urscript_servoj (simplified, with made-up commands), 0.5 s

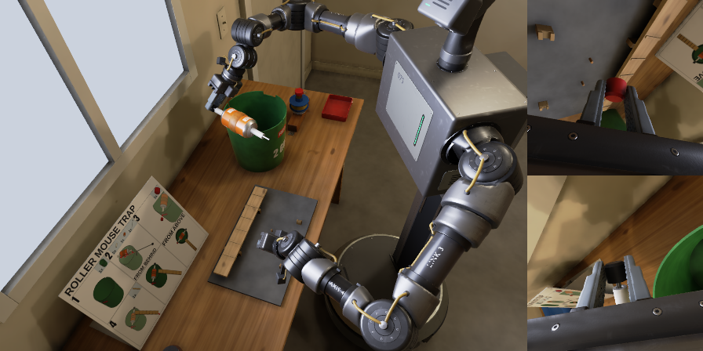R joints 81 58 -75 103 -65 -25 3, 640 -380 302, 62 7 -78, -64 -53 -56, 25. L joints 57 39 -80 104 -39 -22 17, 544 100 123, 36 -57 -74, 80 -23 56, 25. Torso joints 838. Base. Camera 571 702 1158, -5 -65 -76, -98 16 -7
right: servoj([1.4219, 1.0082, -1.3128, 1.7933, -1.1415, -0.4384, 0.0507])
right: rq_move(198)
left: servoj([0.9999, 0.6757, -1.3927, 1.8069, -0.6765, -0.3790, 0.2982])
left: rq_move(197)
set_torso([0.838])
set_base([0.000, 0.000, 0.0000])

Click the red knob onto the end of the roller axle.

right: servoj([1.3671, 1.2289, -1.2850, 1.7776, -1.0606, -0.2033, -0.3036])
right: rq_move(255)
left: servoj([0.8840, 0.5475, -1.4337, 2.0428, -0.4074, -0.8042, -0.0610])
left: rq_move(255)
set_base([0.000, 0.000, 0.0004])
